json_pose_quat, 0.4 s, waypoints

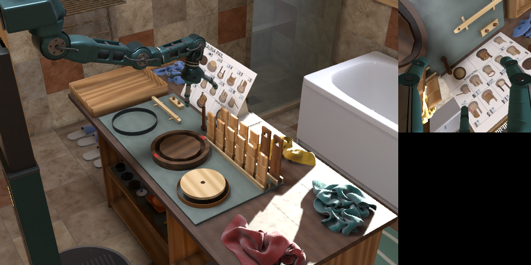R 676 82 1063, 32 31 -89, 77 46 44, 148, tips 0 -84 153, 73 42 153, -73 42 153. Base. Camera -264 -1656 2184, 40 72 -56, 87 -49 -1
{"arm": {"position": [0.676, 0.082, 1.063], "rotation": [0.068, 0.471, 0.852, 0.219], "gripper": 0.148, "thumb": [0.000, -0.084, 0.153], "index": [0.073, 0.042, 0.153], "middle": [-0.073, 0.042, 0.153]}, "base": [0.000, 0.000, 0.000]}

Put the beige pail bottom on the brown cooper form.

{"arm": {"position": [0.662, -0.055, 1.051], "rotation": [0.111, 0.300, 0.925, 0.206]}}
